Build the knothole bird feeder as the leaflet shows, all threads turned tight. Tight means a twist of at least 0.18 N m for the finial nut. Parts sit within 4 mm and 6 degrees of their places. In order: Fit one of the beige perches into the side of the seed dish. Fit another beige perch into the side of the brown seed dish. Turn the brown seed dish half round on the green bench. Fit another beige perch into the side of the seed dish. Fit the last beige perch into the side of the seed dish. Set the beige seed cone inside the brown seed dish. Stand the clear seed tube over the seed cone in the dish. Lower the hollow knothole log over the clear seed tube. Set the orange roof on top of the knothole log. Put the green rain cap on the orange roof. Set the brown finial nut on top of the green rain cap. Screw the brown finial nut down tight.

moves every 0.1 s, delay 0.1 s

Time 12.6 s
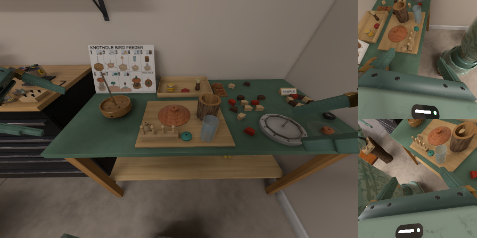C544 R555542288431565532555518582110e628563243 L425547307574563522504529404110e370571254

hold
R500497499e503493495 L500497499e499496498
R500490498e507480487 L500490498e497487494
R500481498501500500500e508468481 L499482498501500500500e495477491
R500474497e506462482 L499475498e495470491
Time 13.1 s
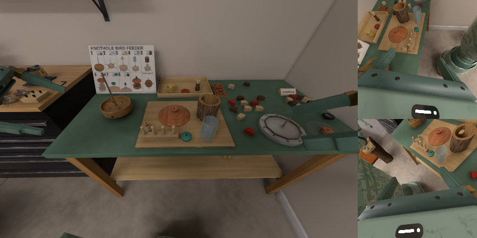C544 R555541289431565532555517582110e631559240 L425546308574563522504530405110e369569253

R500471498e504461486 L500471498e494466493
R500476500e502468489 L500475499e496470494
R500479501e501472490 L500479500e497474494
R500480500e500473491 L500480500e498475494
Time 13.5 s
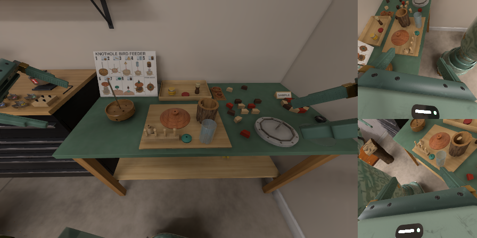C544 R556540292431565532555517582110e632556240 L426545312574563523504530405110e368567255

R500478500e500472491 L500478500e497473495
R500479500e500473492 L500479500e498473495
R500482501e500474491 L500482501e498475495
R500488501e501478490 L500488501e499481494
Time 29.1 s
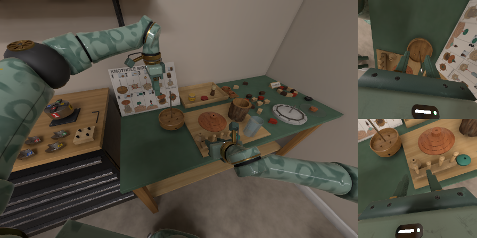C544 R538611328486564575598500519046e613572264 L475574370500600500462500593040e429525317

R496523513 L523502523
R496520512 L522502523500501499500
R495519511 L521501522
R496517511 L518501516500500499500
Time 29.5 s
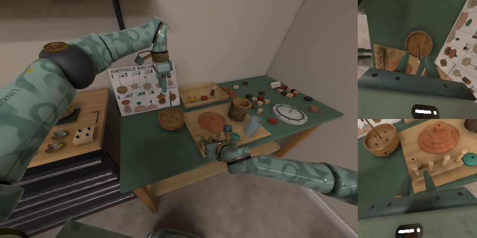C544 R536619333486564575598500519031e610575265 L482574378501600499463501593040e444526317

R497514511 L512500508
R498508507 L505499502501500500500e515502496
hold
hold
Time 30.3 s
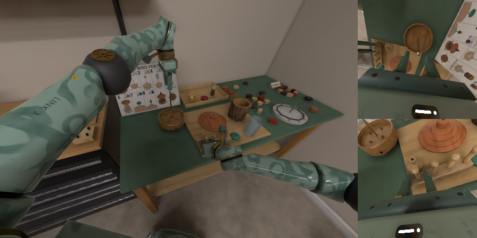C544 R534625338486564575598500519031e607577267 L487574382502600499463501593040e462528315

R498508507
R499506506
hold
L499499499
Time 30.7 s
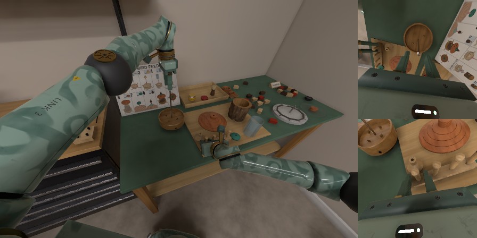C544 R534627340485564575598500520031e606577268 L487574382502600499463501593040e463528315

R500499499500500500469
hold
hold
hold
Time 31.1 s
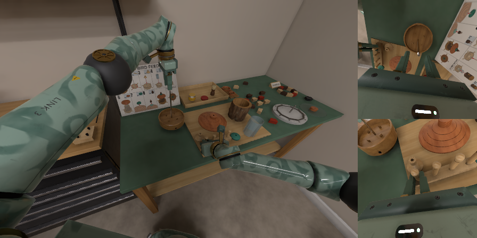C544 R534627340485564575598500520012e606577268 L487574382502600499463501593040e462528315

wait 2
R500489499
R500477499499500501500
R499471500497504508500
R497472500495510516500
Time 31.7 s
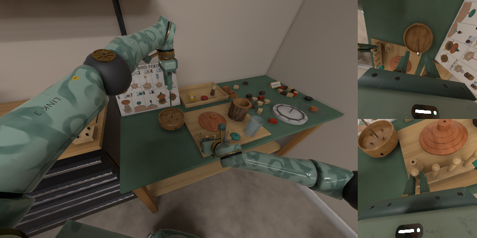C544 R534623340485565575598501520012e607575268 L487574382502600499463501593040e462528315

R492472499491519528500
R487471500486526538500
R481473500483530542500
R476475501481531542500
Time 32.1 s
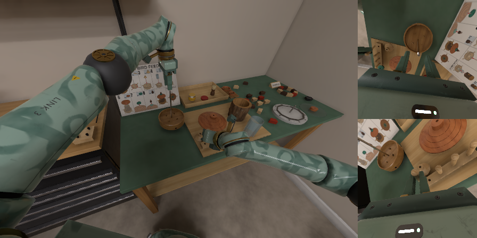C544 R531611340478567571592538493012e608575268 L487574382502600499463501593040e462528315

R472479502480533541500
R469483503478533540500
R467487503477533539500
R467491504476534537500
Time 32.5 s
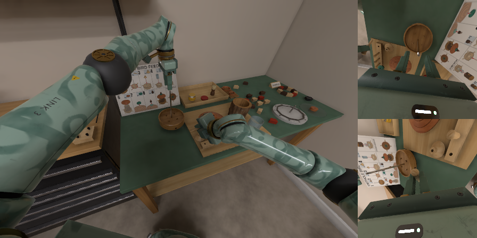C544 R520602341468571563542570443012e599580272 L487574382502600499463501593040e462528315

R466498505474535535500
R466504506473536534500
R469510507473536532500
R474515507473534529500
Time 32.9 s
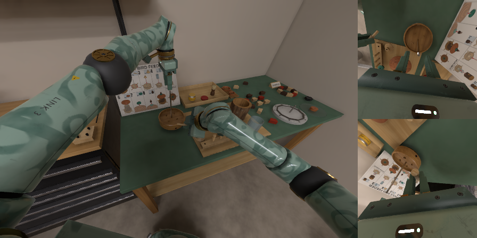C544 R506601343460574554473547416012e585586276 L487574382502600499463501593040e462528315

R482516506478528523500
R490514504484521516500
R496508502491511508500
hold
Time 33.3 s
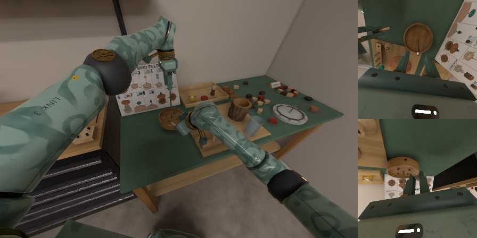C544 R498607346455576547431504428012e574591276 L487574382502600499463501593040e462528315

hold
hold
hold
R499499499 L499499499 B500500499
R497499498 L497499498500499500500 B501501497
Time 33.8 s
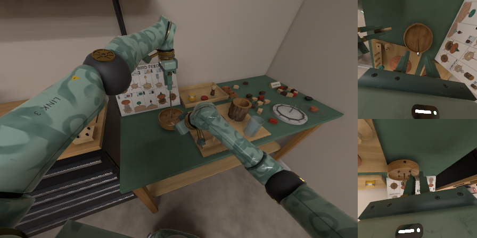C544 R498608346455577546429500430012e573591276 L487574382502600499463501593040e462528315

R495500496500499500500 L493499496500498500500 B502503493
R493500495500497500500 L489500495500498500500 B503505489
R491500494500496500500 L487500494500497499500 B504507485
R490499493500496500500 L486500492500496499500e465499503 B505508482
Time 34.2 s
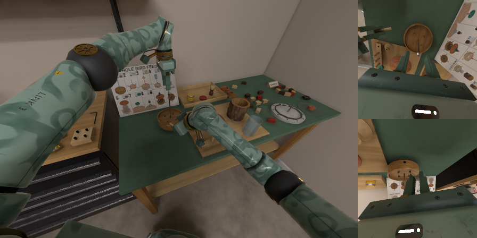C544 R496608345454577545430500428012e572591276 L484574381501600499461501592040e449525318

R489499493500496500500 L485499490500496500500 B506508480
R489499492500496500500 L483500489500496500500 B506509478
R489500491500496500500 L483500489500496500500 B506510478
R489500490500496500500 L482499489500496500500 B506510478
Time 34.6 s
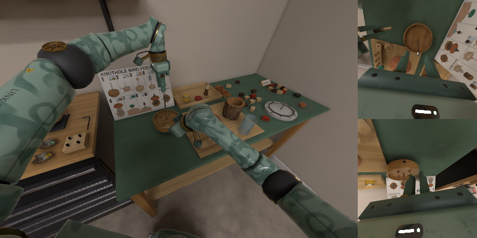C544 R491608342451577542434500424012e570591276 L478575377502600500455501589040e435525318

R488500491500496500500 L483499489500496500500 B506509479
R490499492500496500500 L486500489500496500500 B506508480
R492499492500496500500 L488500490500496500500 B505507482
R493499493500497500500 L490499492500497500500 B504506485
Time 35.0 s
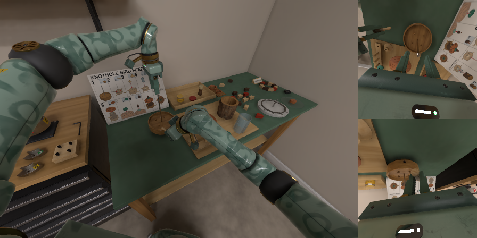C544 R487609339449577540438500421012e569591276 L472575373502600500451501587040e427525316

R494499494500498500500 L492499493499498500500 B503505489
R497499496 L495499495 B502504492
R499500498500499500500 L497500497500499500500
hold
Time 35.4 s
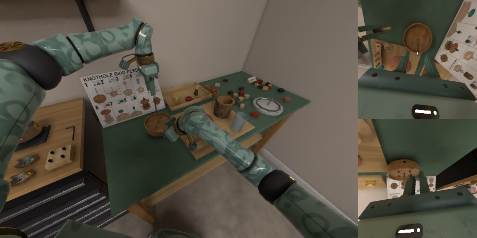C544 R485608337448577538441500419012e568592276 L468575370502600500448501585040e422525315

L500499499
hold
hold
hold
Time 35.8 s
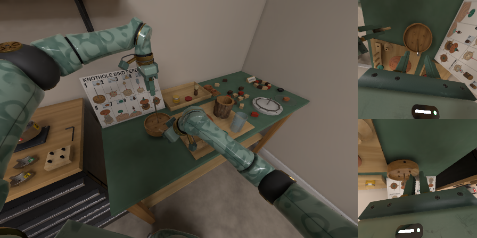C544 R485609337448577538442500419012e568592276 L468575370502600500447501585040e422525315

hold
L501504501500507500500
L502509502500514500500
L502511503500517500500
L502510503500518500500
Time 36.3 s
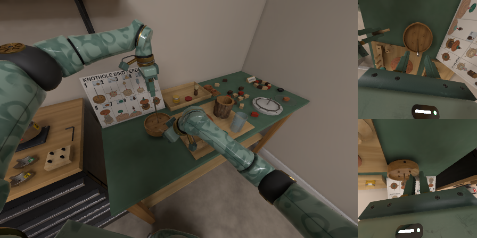C544 R485608337448577538441500419012e568592276 L468576371502600500456501590040e422526315

L503510503500518500500
L503512502500517501500
L502515502500513501500
L501519502500508500500
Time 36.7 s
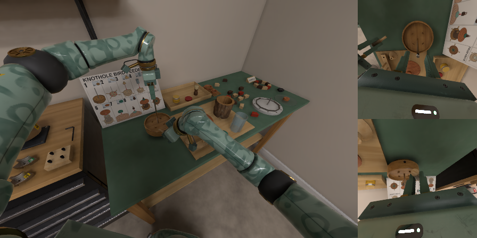C544 R485608337448577538441500419012e568592276 L470581372501600499480501598040e424528316

L500522501500504499500
L500523500
L500521499
L500518499
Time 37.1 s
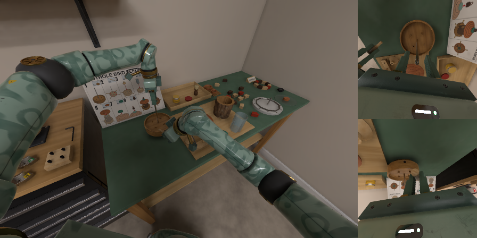C544 R485608337448577538441500419012e568592276 L470591373502600499488501599040e424534317

L500510499
hold
hold
L500499500500500500460
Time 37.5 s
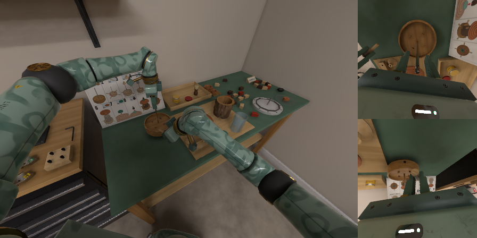C544 R485608337448577538441500419012e568592276 L470595373502600499487501599040e424536317

hold
hold
hold
hold
hold
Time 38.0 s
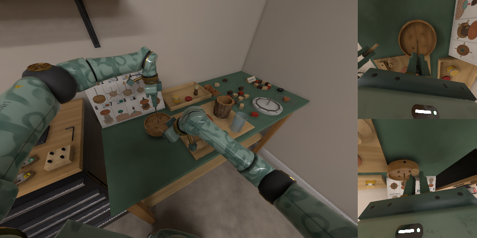C544 R485608337448577538441500419012e568592276 L470595373502600499487501599008e424536317

L500496499
L499492498500499500500
L495492491500494500500
L490494482501488500500
L486496477500485500500
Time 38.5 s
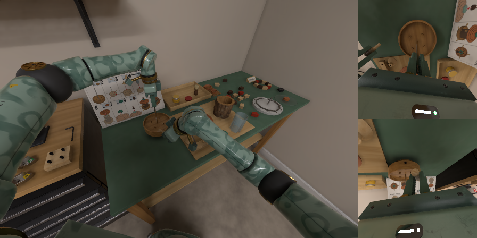C544 R485608336448577537442500419012e568592276 L468594369501600500479500598008e419535315

L485494476499484500500
L485495476499484500500
L486497477500484500500
L487498479500486499500
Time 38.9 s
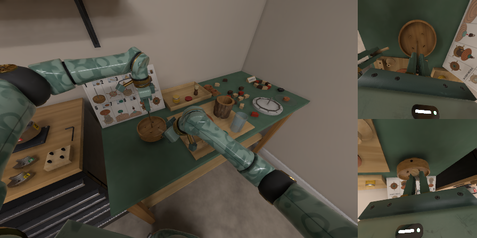C544 R485608336448577538442500419012e568592276 L462593361501600500459501591008e411535313

L489497482499488499500
L494497489499493500500
L498498495
L501503499
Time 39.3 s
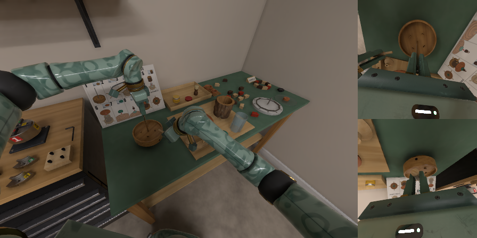C544 R485608337448577538441500419012e568592276 L458593355502600499447502585008e403536309

L501508499
L500506499
hold
hold
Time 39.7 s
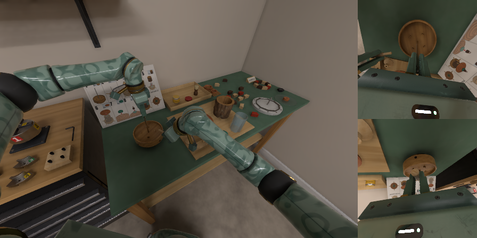C544 R485608337448577538441500419012e568592276 L459595355502600500447501585008e403537310

hold
R500510498
R500522497
R500533496500499500500
R501538496
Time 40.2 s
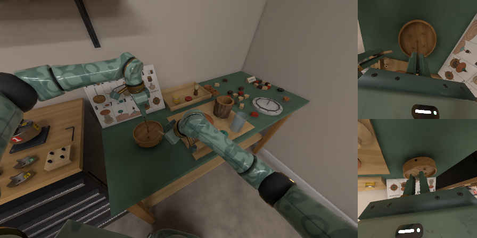C544 R485613336448577538442500419012e568594274 L458595355502600500447501585008e403537309

R501539495
R500536495500499500500
R500528496
R500520497
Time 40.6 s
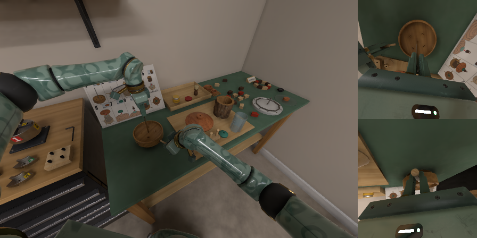C544 R485630334447577537443500418012e568600268 L458595355502600500447501585008e403537309

R500510499
R500503499
hold
hold
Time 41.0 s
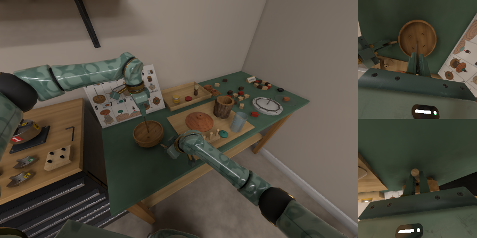C544 R485634333447577537443500418012e568601267 L458595355502600499447501585008e403537309

hold
R500497506500500499500
R500496510500499499500
R499496510
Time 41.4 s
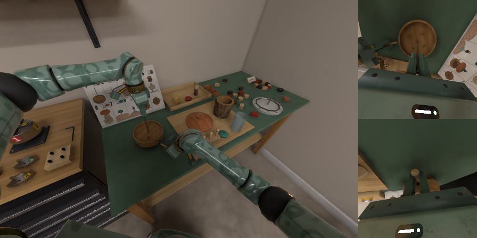C544 R485633335448577537443501418012e568600267 L458595355502600499447501585008e403537310

R497497508
R495498507
R494500505
R494500504
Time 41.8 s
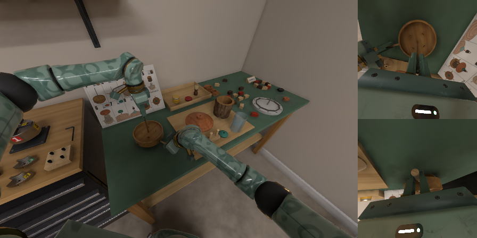C544 R483633339448577536444500417012e565598270 L458595355502600499447501585008e403537309

R494499503
R496499502
R498499501501500500500
hold
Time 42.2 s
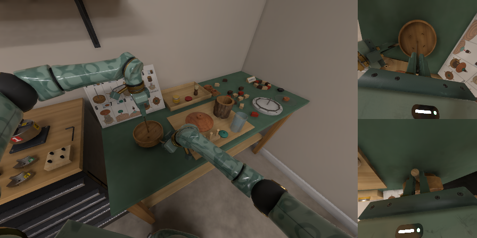C544 R482633339448577536444501417012e563597271 L458595355502600499447501585008e403537309

hold
R494499504
R488499507
R486499509
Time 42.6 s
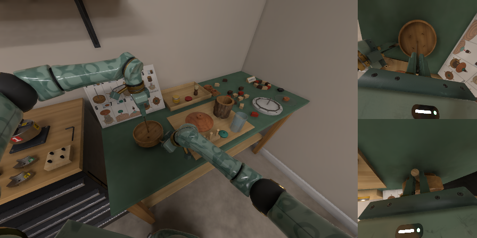C544 R480633341448577536444501417012e562597272 L458595355502600500447501585008e403537309

R489499507
R493499504
hold
hold
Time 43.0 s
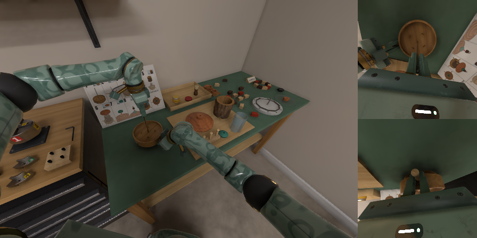C544 R477633343448578536444501417012e558595274 L458595356502600500447501585008e403537309

R498499501500500501522
hold
hold
hold
hold
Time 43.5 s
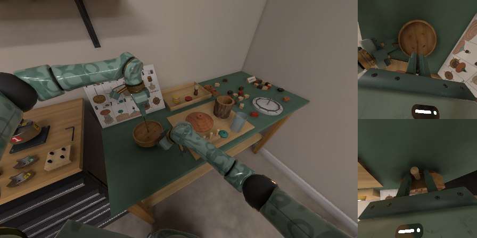C544 R476633343448577536444501417034e557595274 L458595356502600500447501585008e403537309

hold
R504488497
R509476495502498499500
R515469494510490494500
R518468493518481488503
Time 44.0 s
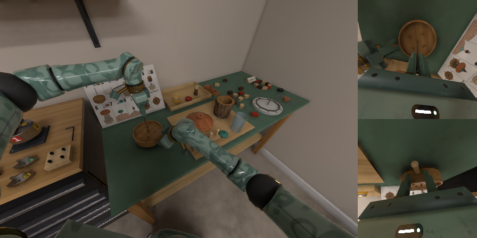C544 R479626342448577537446504416034e560595274 L458595356502600499447501585008e403537309

R525469491526473482500
R532471491531468478503
R538475490532466474500
R541479490531466472503 L501501498
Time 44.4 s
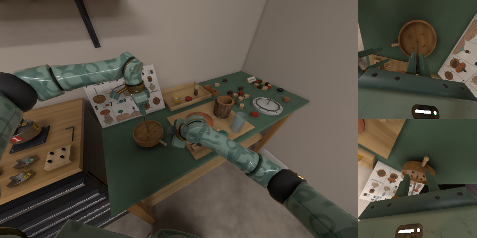C544 R492613338453574548495552415040e579589276 L458595356502600500447501585008e403537309

R543483490530467470500 L501497498
R544486490530468469503 L501494498
R544488490528468467500 L500493499
R545491490527469465500 L500494499501502500500
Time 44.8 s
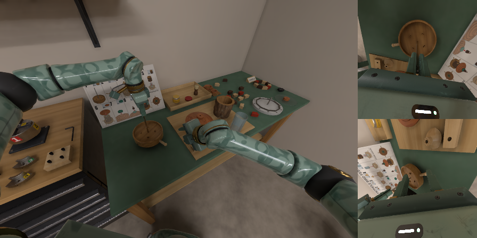C544 R507607334459571558548570448046e593582274 L458594355502600499447502585008e403537309

R546495491526470464500 L500496499501515500500
R546499492524470463500 L500497499500528500500
R543506495522472462500 L500497500500535500500
R538513499520475463500 L501496500501536500500
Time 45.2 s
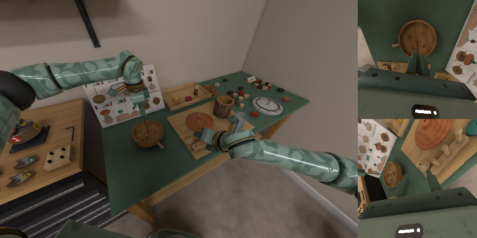C544 R526605330468567567591542502046e609571269 L458594355502600499471502596008e403536309

R525517502515480470500 L500497499501536501500
R512516504510486478500 L500497499501536501500
R503510503505492488500 L500497500500536500500
L500497499500537500500
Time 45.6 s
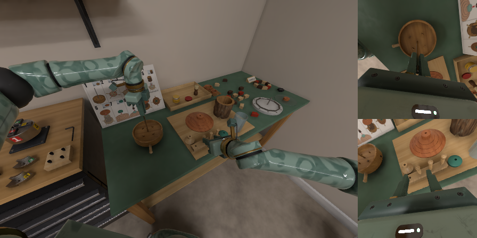C544 R535612332475564572595501531046e615568265 L458594355501600500524500597008e403534309

R500500499 L500497499500537500500
L500497499501536500500
L500497499501536500500
L499497499501534500500
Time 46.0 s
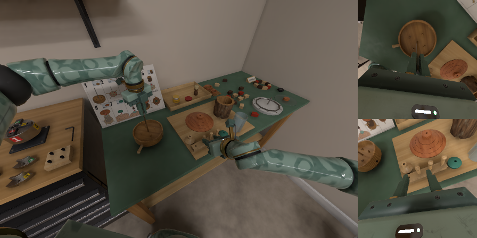C544 R535612332475565572595500532046e615568265 L459594355502600500574499567008e403532309

L499498499500522500500
hold
L501501499500501500500
L501505499
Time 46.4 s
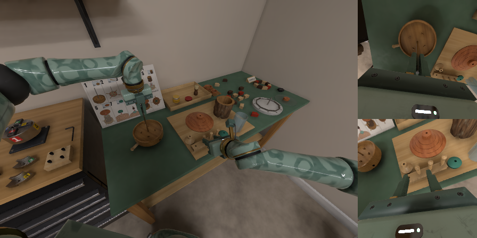C544 R535612332475565572595500532046e615568265 L458594355502600499586499551008e403531309

L500504499
hold
hold
hold
hold
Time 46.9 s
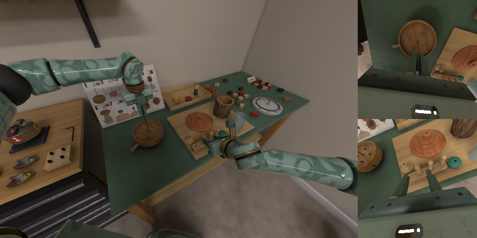C544 R535613332475565572595500532046e615568265 L458595355501600499586499551008e404532309

R498508505500500500493
R496518511500501500485
R495524514
R495524515
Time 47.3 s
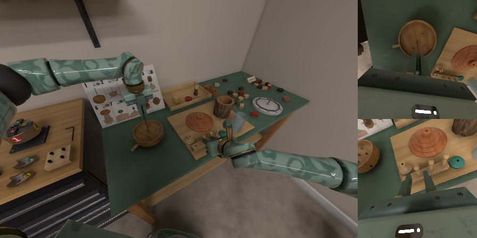C544 R534618335476565572595500531031e613569266 L458595355502600499586499551008e404532309

R495520514
R495515512
R496511510
R497509508
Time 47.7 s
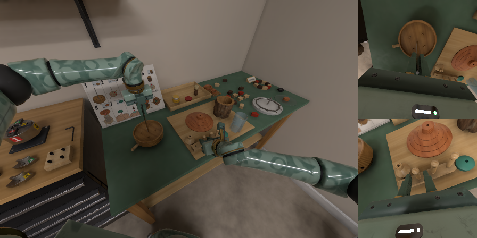C544 R532626341476565572595500531031e608574269 L458595355502600499586499551008e404532309

R498505504
hold
hold
R501499500501500500469
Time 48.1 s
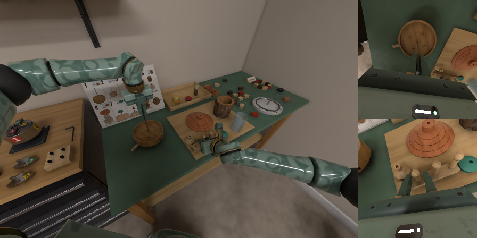C544 R531628342476565572595500531031e606575269 L458595355501600499586499551008e404532309

hold
hold
hold
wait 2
R499488499
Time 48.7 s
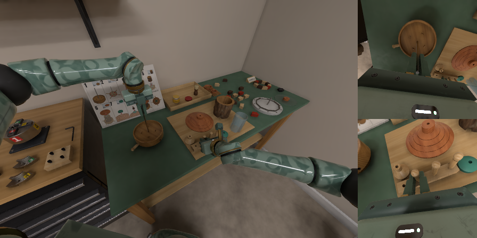C544 R532628342476564573595500531012e607575269 L458595355501600499586499551008e404532309

R499477499499501501500
R496473498496504507500
R491477497493509515500
R480485493487518527500
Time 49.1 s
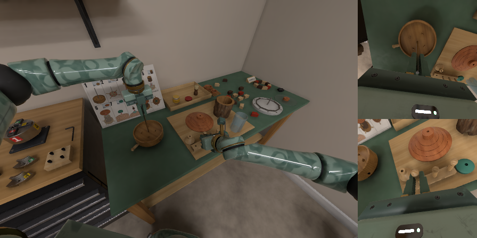C544 R530618342474565571596511525012e608572270 L458595355501600499586499551008e404532309

R469492490482525536500
R463499489478529539500
R462503489476530539500
R463506488475531538500
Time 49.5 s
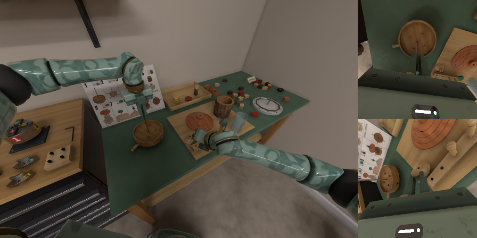C544 R518617338466569564582556484012e603578270 L458595355502600499586499551008e404532309

R464508489473532536500
R464511490471533535500
R463513491470533533500
R465516492470534530500
